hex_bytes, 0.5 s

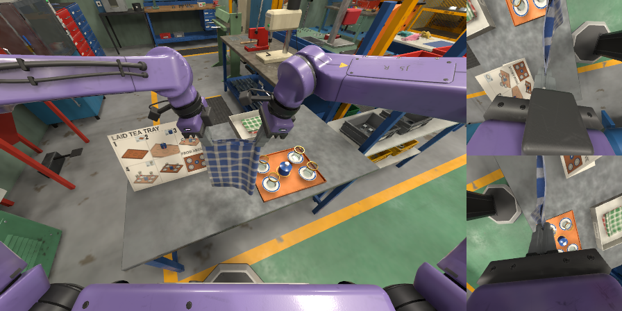R 79 328 330, -24 96 12, -13 -15 98, 3. L -74 328 331, 21 97 12, -13 15 -98, 3. Base. Head 0 50. Camera 1543, 0 77 64, 100 0 0

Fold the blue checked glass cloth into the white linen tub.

7F28007F7800800800FFF8047F780B800800800FFF800800421800800
